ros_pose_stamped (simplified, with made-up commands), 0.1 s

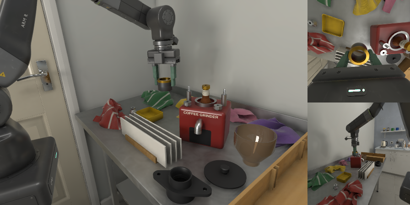R 590 89 211, 1 0 -100, 64 -77 1, 58. Base. Camera 306 -564 396, 31 88 -35, 93 -36 -7
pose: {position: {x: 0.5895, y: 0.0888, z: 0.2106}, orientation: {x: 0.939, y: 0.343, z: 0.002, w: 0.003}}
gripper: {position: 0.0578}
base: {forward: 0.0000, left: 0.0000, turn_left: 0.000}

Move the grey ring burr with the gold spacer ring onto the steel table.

pose: {position: {x: 0.5741, y: 0.1047, z: 0.1659}, orientation: {x: 0.939, y: 0.343, z: 0.001, w: 0.001}}
gripper: {position: 0.0485}
base: {forward: 0.0001, left: 0.0000, turn_left: 0.000}
